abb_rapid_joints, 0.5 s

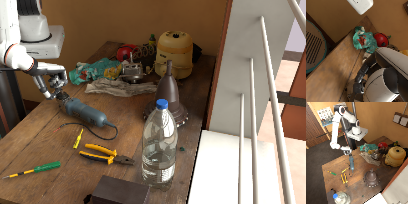R joints 85 35 109 8 81 159, 202 -403 825, 26 -11 -96, 40 92 1, 0, tips 24 56 155, 26 77 157, 9 64 89, -14 60 80, -31 59 73. Torso joints 534. Base. Camera 442 -1478 1511, 14 81 -56, 99 -15 3
MoveAbsJ [85.4,35.0,109.2,8.4,81.0,159.0], vmax, fine, tool0;
g_MoveTo 0.0;
Set_thumb [24.4,55.6,154.9];
Set_index [26.3,77.4,157.0];
Set_middle [9.4,64.2,89.2];
Set_ring [-14.4,59.9,80.0];
Set_little [-31.1,59.3,72.5];
Set_torso [533.8];
Set_base [0.0,0.0,0.0];

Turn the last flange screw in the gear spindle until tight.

MoveAbsJ [77.5,40.6,98.6,-15.6,95.3,138.4], vmax, fine, tool0;
Set_thumb [24.5,53.5,154.9];
Set_index [26.3,79.7,156.9];
Set_middle [9.4,61.8,97.8];
Set_ring [-14.4,58.5,85.2];
Set_little [-30.5,56.8,76.0];
Set_base [-0.1,0.1,0.0];
